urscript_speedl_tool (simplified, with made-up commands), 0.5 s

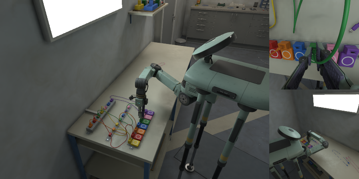R 36 891 953, 0 98 -18, 38 17 91, 10. Base. Camera 1810, 0 57 82, 100 1 0

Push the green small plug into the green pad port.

speedl(in_tool([-0.005, -0.011, 0.010, -0.28, 0.11, 0.00]), a=5)
rq_move(254)
set_base([0.000, 0.000, 0.000])
